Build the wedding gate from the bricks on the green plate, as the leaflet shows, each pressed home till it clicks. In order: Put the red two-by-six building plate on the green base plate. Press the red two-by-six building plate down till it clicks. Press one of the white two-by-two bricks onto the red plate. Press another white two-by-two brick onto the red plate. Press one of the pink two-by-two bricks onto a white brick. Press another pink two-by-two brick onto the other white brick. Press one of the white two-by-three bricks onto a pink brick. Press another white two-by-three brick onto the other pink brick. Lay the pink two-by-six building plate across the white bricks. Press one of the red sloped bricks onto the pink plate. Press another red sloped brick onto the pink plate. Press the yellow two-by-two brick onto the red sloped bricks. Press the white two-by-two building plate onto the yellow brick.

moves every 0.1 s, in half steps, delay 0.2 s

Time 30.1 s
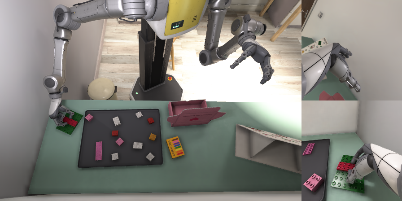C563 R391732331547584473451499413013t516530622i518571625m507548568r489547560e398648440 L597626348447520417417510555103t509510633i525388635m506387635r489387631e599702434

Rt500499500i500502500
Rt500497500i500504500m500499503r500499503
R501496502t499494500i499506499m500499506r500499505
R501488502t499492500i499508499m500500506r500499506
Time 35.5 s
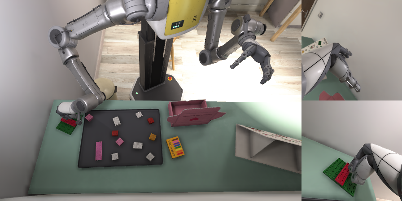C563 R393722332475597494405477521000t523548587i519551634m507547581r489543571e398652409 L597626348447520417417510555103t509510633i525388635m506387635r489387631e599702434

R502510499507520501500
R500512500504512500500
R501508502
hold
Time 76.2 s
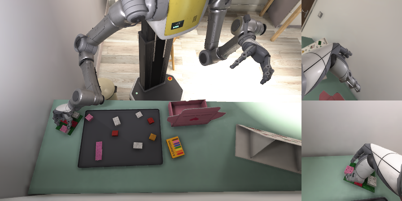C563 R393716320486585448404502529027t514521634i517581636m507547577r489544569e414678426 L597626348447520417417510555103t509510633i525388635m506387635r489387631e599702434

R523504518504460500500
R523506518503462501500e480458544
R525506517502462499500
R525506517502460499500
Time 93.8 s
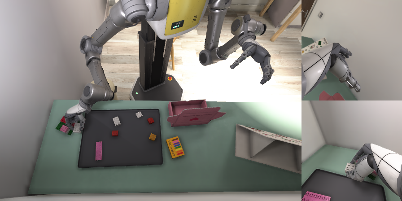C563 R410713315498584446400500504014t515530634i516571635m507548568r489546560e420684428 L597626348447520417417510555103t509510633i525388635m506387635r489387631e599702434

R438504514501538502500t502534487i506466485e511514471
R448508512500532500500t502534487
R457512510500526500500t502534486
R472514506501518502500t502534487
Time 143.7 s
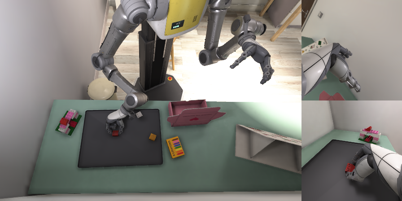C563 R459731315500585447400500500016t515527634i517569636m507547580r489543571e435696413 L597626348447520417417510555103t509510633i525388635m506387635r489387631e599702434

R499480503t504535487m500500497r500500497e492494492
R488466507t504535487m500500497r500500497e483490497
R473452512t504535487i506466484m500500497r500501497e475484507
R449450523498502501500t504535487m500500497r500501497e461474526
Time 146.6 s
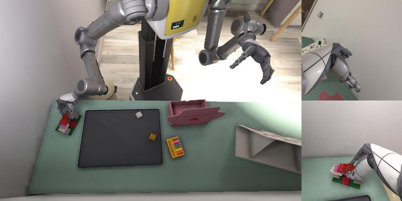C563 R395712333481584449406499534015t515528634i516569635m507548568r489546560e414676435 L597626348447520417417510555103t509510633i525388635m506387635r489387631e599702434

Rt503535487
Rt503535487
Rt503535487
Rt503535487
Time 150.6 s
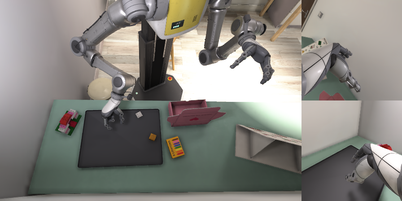C563 R465711320527585455416499446029t513520634i517582636m507547580r489543571e412676420 L597626348447520417417510555103t509510633i525388635m506387635r489387631e599702434

R610520478502458499500e522516436
R608520478502460499500e523512433
R607520479501460497500e526512434
R597520481499464498500e526512440
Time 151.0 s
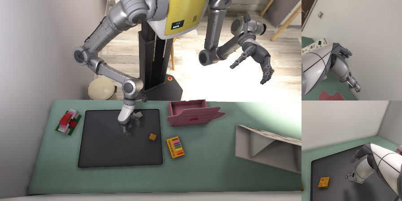C563 R488716315538586466434499425029t513520634i517582636m507547580r489543571e416680408 L597626348447520417417510555103t509510633i525388635m506387635r489387631e599702434

R583520485500468500500
R562520488500476500500
R539518494501484497500
R519514498499492498500
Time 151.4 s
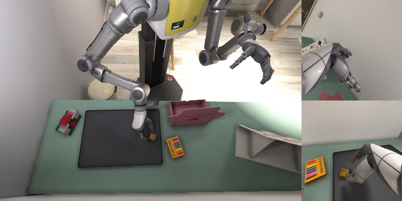C563 R507720312545586476454500411029t513520634i517582636m507547580r489543571e422683396 L597626348447520417417510555103t509510633i525388635m506387635r489387631e599702434

hold
R503500501
hold
hold
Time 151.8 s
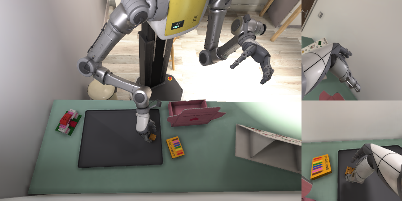C563 R511723311547586478458500409029t513520634i517582636m507547580r489543571e424684394 L597626349447520417417510555103t509510633i525388635m506387635r489387631e599702434

hold
R501512502500498500500t500502500i499498500
R501526502t501505500i500495500
R501532502i500495500
R501526502t501505500i500494500
R501518502t501504500i500494500
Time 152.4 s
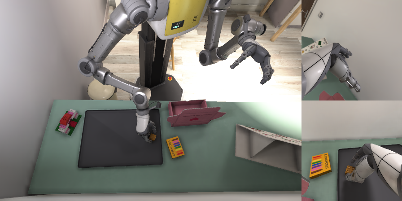C563 R511727311547586479459500409025t514522634i516579636m507547580r489543571e424684395 L597626348447520417417510555103t509510633i525388635m506387635r489387631e599702434

R501508502t501504500i500494500
Rt501504500i500494500
R499500503t501504500i500497500
Rt501511497i502487496m500500499r500500499e497494493
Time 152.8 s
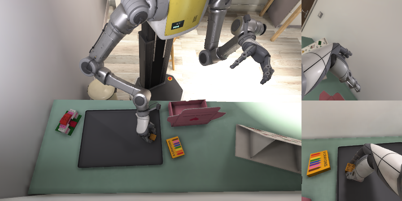C563 R511730311547586479459500409017t515527634i517573636m507547580r489543571e426686396 L597626348447520417417510555103t509510633i525388635m506387635r489387631e599702434

Rt502524493i504475491m500500496r500500497
Rt504534487i506466485
R501496502t504534487m500500497r500500497
R499484503500502500500t504535486i506467485m500500497r500500497
R493470503500506500500t503534487m500500497r500500497
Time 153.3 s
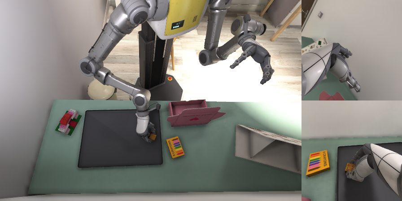C563 R511730311547586479459500409014t515529634i517570635m507547577r489544569e425685396 L597626348447520417417510555103t509510633i525388635m506387635r489387631e599702434

R473456508500514500500t503534487m500500497r500500497
R451450513500524500500t503534487m500500497r500501497
R427454517500534500500t503534487m500500497r500501497e480490533
R410464520500538500500t503534487m500500497r500501497e477490543
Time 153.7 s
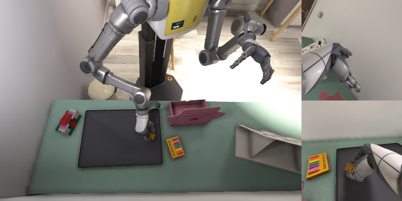C563 R508725311546586477455500411014t515529634i516570635m507547573r489544566e424684396 L597626348447520418417510555103t509510633i525388635m506387635r489387631e599702434

R400474522501540502500t503534486m500500497r500501497e478490549
R398482521501540502500t503534486m500501497e482492554
R396486522499542503500t503534487r500501499e484490553
R393488521498542501500t503534487r500501499e484490553
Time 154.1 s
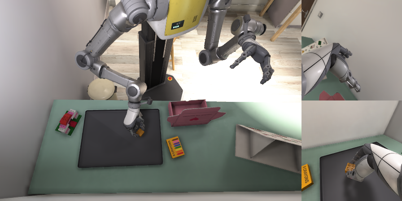C563 R491718314539586467434501425014t515529634i516570635m507547570r489545562e419682405 L597626349447520418417510555103t509510633i525388635m506387635r489387631e599702434

R392486522500542500500t503534487e485488550
R390484522501542502500t503534487e488488547
R390484522501542502500t503534487e489488544
R389484521499542503500t503534487e491488539
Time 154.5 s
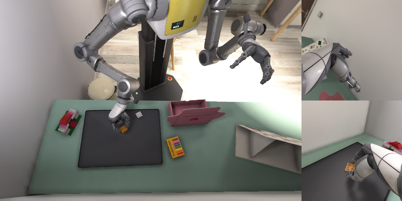C563 R469715317529586457416501446014t515529634i516570635m507548568r489546560e415680416 L597626348447520418417510555103t509510633i525388635m506387635r489387631e599702434

R389480521499540503500t503534487e491488534
R389478521501540502500t502534487e492490532
R390476522501542502500t502534487e495492524
R389476521501542502500t502534487e497492519
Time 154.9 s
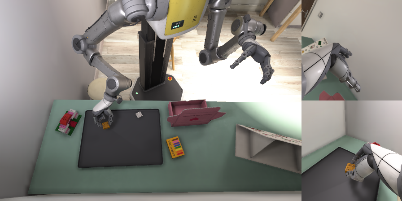C563 R445712321515586451404501472014t515529634i516570635m507548568r489546560e413676425 L597626348447520418417510555103t509510633i525388635m506387635r489387631e599702434

R391476520501542502500t502534487e497494512
R393476519499542503500t502534487e496496506
R395478520499542503500t502534487e498498501
R399482518501540502500t502534486i506466485e498500496
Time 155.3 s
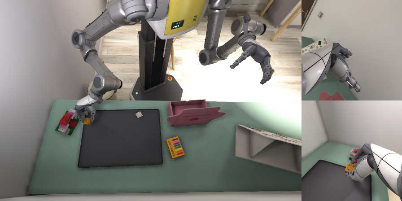C563 R422707325501586449400501500014t515529634i516570635m507548568r489546560e412674430 L597626348447520417417510555103t509510633i525388635m506387635r489387631e599702434

R411490517501534502500t502534486e499500494
R428498514501528502500t502534487e501502493
R452506510499520503500t502534487e504504494
R474510505499512503500t502533487
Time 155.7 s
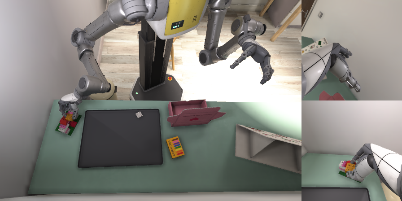C563 R402704328488586451403501526014t515529634i518570635m507548568r489546560e411674430 L597626348447520418417510555103t509510633i525388635m506387635r489387631e599702434

R491510504t502534487
R497504503500502500500t503534487
Rt503534487
R501496502t503534487
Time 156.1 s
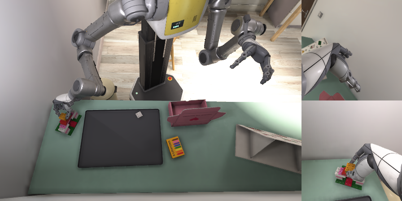C563 R395706329482586452406500535014t515530634i519570635m507548568r489546560e412675430 L597626348447520417417510555103t509510633i525388635m506387635r489387631e599702434

Rt503534487
R501500502499504498500t503534487
R499506503498508495500t503534487
R499508503t503534487
R499508503t503534487
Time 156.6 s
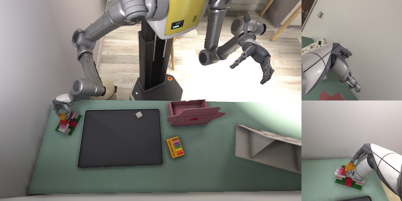C563 R395706329482586452407501536014t515530634i519570635m507548568r489546560e412675429 L597626348447520417417510555103t509510633i525388635m506387635r489387631e599702434

Rt503534487
Rt504534487
Rt504534487
Rt504534487
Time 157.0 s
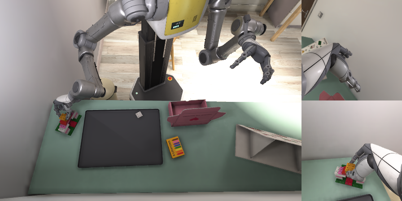C563 R394708329483586452408503538014t515530634i519570635m507548568r489546560e413677429 L597626348447520417417510555103t509510633i525388635m506387635r489387631e599702434

R499500503t504534487
R499504503t504534487
R499510503t504534487
R501514502t504534487
R501520502t504534487
R499522503t504534487
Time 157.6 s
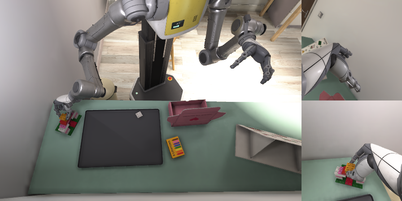C563 R394708329482586452408503538014t515530634i519570635m507548568r489546560e413677429 L598626349447520417417510555103t509510633i525388635m506387635r489387631e599702434

R499520503t504534487
Rt503534487
Rt503534487
Rt503533487
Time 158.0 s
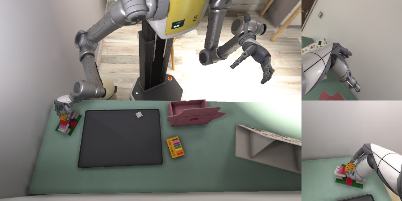C563 R394709329482585451408502538014t515530634i519570635m507548568r489546560e414677429 L598626349447520417417510555103t509510633i525388635m506387635r489387631e599702434

Rt503533487
R499518503t503526492i502474490
R499510503t501509498i500491498e496496500
R499500503t500499500i499500500
R500498500i499501500
R501496502i500501500
R502494504t500501500
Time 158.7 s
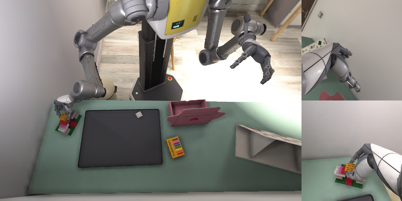C563 R394709329482586452408503539016t515528634i519571636m507548568r489546560e413677429 L597626348447520418417510555103t509510633i525388635m506387635r489387631e599702434

R502492504t500498500i501503500
R501488502t499494500i500507500m500499504r500499503
R503482501500498500500t498491500i498511500m500499506r500498506
R508472503500496500500t499494500i497507500m500500506r500498508
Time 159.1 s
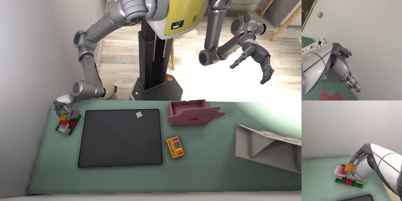C563 R394709329483586452408503538018t515526634i519573636m507548568r489546560e413677429 L597626348447520417417510555103t509510633i525388635m506387635r489387631e599702434

R513466505498494501500m500500507r500498507
R518472505498492501500m500500506r500499505e492488506
R516482506498494501500m500499505
Rr500500502
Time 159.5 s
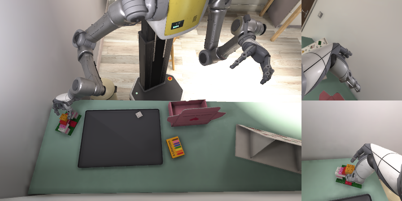C563 R396704329484586451407503536030t513519634i517582636m507548575r489544568e412675430 L597626348447520417417510555103t509510633i525388635m506387635r489387631e599702434

R503496503
Rm500500501
hold
hold
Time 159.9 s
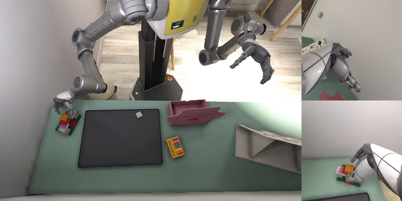C563 R398702330485586451406503534030t513519634i517582636m507547580r489543571e412674430 L597626348447520417417510555103t509510633i525388635m506387635r489387631e599702434

Rt499497501i499504501
Rt498489502i499514502
Rt497479501i500521501
Rt496477499i500522498
Rt497482497i500516497
hold
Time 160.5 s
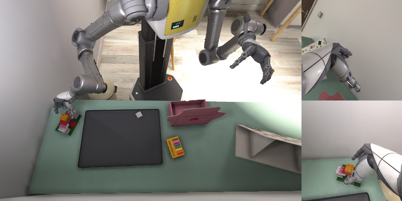C563 R398702330485586451406503534054t511503636i516600637m507547580r489543571e412674430 L597626348447520417417510555103t509510633i525388635m506387635r489387631e599702434

hold
hold
R511500504500496500500t500503500i500499500
R524502509500492500500t501507501i500495501
R546508515498488501500t501510500i500493500
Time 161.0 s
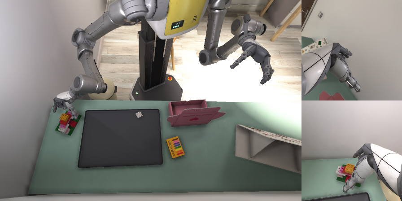C563 R398702330485586451406503534072t509490633i516610635m507547580r489543571e412674430 L597626348447520417417510555103t509510633i525388635m506387635r489387631e599702434

R565512519498484501500t502510500i500493499e508506523
R585516524498480501500t502511500e510508524
R596520525498478501500t502510497i500494499e514512522
R605524524496478502500t502511494i500493497e520516520
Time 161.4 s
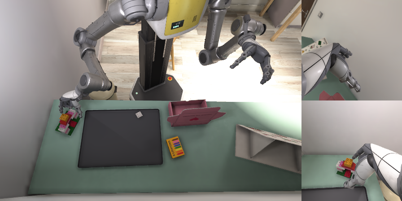C563 R406704332488585449404502526057t510500634i516600636m507547580r489543571e413675434 L597626348447520417417510555103t509510633i525388635m506387635r489387631e599702434

R606524521498476501500t503511490i500490493e519516513
R605526519498474501500t502510491i500490490e519518509
R604528518500474500500t502509494i500490491e519520505
R605530515500472500500t501503498i501491495e520520500
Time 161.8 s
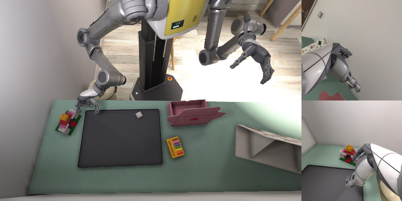C563 R427709336495584446401501511038t513514628i516590632m507547580r489543571e417678437 L597626348447520417417510555103t509510633i525388635m506387635r489387631e599702434

R604530513500470500500t500502502i501496501m500500499r500500499e517518495
R604528513502470499500t499494503i500501499m499500500r500501500e517520490
R605524510502468499500t500498499i500499499r500501500e517520484
R607522510502466499500t501501498i500500499r500500501e517520479
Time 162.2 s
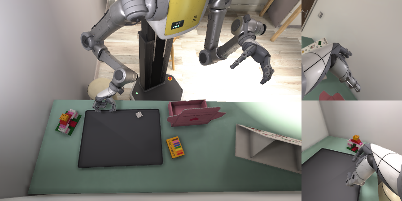C563 R448715339504584446400500492026t515521623i517579624m507547580r489543571e421683438 L597626348447520417417510555103t509510633i525388635m506387635r489387631e599702434

R606522512503466501500t501504498i500497500e518522477
R602520514504468500500t501504499m501500500e522522475
R598518514504468500500e524522474
R584518511503472501500t500502500e520520476
